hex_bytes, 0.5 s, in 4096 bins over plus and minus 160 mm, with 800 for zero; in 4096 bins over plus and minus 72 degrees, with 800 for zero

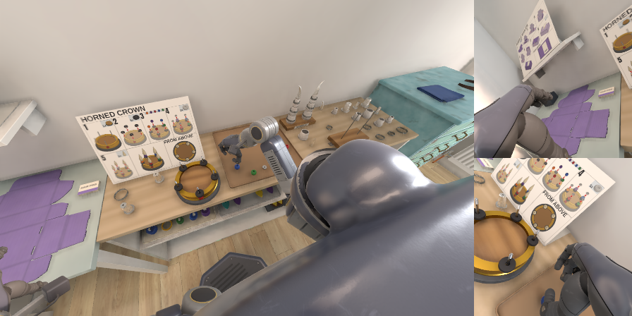R -31 521 410, -8 99 -8, -73 -1 68, 21, tips 16 22 107, 17 72 108, 6 44 74, -10 40 66, -22 39 60. L -485 432 22, -46 83 33, 67 56 -49, 96, tips 15 12 123, 21 -106 124, 4 -106 125, -13 -107 122, -28 -104 102. Base. Head -37 52. Camera 634, 0 78 62, 100 0 0

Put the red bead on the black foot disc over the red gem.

27761A7CC7EF7FF90AC84800800800800800800800800800800800800800800800800800800800800800000800800800800800800800800800800800800800800800800800800800800
